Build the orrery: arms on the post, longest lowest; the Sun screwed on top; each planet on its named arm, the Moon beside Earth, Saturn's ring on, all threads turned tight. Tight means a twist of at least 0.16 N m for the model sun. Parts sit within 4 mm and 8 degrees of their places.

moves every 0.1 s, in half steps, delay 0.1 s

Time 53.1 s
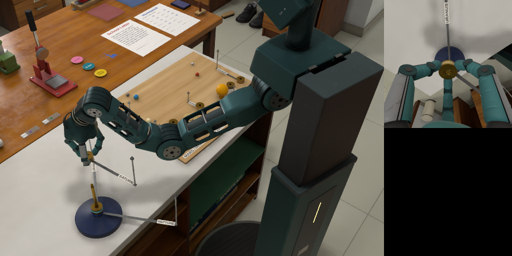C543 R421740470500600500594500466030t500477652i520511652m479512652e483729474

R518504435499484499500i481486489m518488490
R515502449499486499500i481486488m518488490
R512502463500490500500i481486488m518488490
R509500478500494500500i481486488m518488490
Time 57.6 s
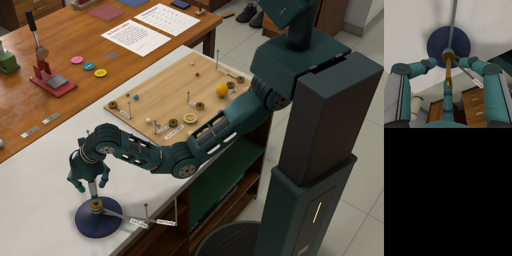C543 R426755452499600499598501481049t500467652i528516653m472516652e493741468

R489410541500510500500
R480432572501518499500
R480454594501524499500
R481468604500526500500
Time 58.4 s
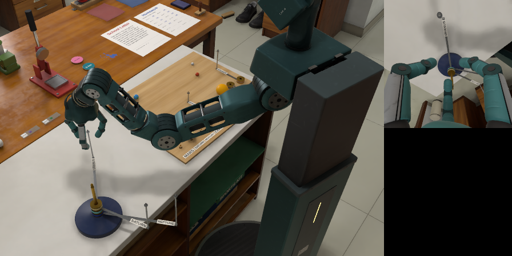C543 R420733486499600499589500453049t500467652i528516653m472516652e480725482

R503496610500528500500
R509500611500526500500
R513502609501526499500
R516504609503526500500
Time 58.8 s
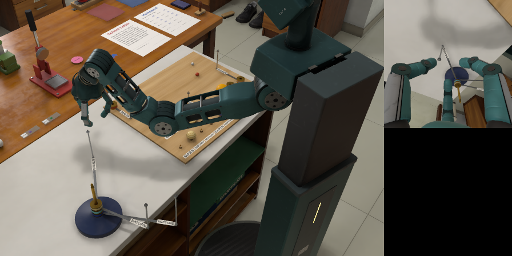C543 R421732510499600499577500436049t500467652i528516653m472516652e479724495

R522504607501526501500
R527506607500528500500
R532506605500528500500
R536508604501526499500
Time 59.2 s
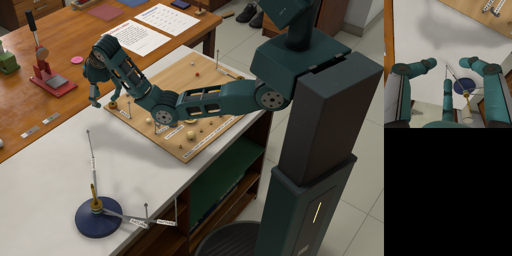C543 R426733534499600499563500422049t500467652i528516653m472516652e481724509

R539510601501526499500
R543512600500526500500
R549512597500526500500
R553512596501526501500
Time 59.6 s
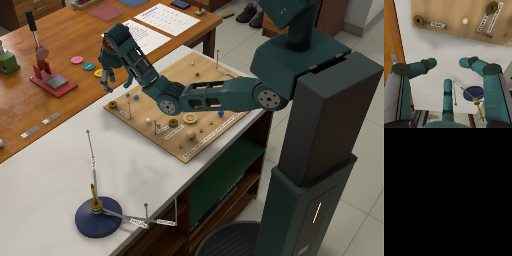C543 R435736556500600499546500411049t500467652i528516653m472516652e485725521

R556512593503528500500
R560514592501528499500
R565514588500526500500
R567516585500526500500
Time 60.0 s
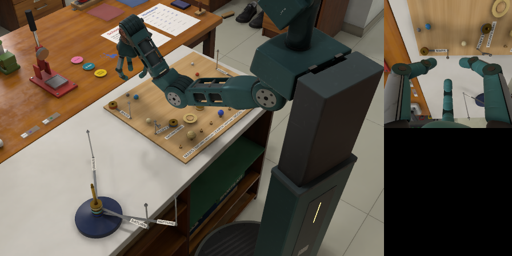C543 R448739576499600500527500404049t500467652i528516653m472516652e491727533

R570516582500526500500
R575518578501526499500
R579518574501526499500
R582518571500526500500
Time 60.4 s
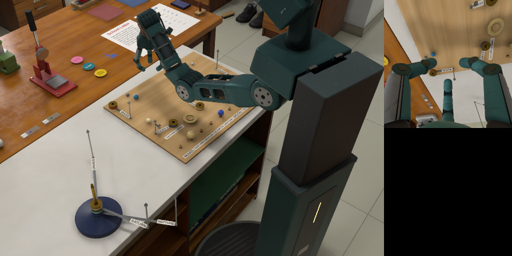C543 R463742594500600500508500400049t500467652i528516653m472516652e500729542

R583520570500526500500
R585522566501526499500
R588522560501526499500
R592522556500526500500
